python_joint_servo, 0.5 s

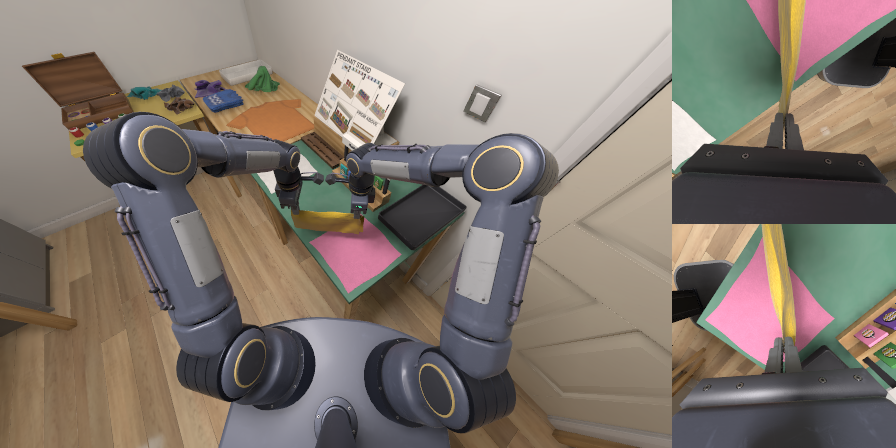R joints -15 49 15 84 -34 62 -45, 504 -23 165, 0 0 -100, 100 0 0, 3. L joints -5 37 1 93 -26 55 -68, 503 182 166, 1 0 -100, -100 0 -1, 3. Torso joints 555. Base. Head 5 55. Camera 44 6 758, 57 5 -82, 9 -100 0
right.servo_j([-0.253, 0.854, 0.256, 1.467, -0.585, 1.074, -0.787])
right.gripper.move(0.003)
left.servo_j([-0.089, 0.640, 0.022, 1.624, -0.446, 0.958, -1.190])
left.gripper.move(0.003)
torso.move(0.555)
base.move(0.000, 0.000, 0.000)
head.move(0.088, 0.959)

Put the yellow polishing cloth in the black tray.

right.gripper.move(0.005)
left.gripper.move(0.006)
base.move(-0.007, -0.115, 0.172)
head.move(0.089, 0.958)
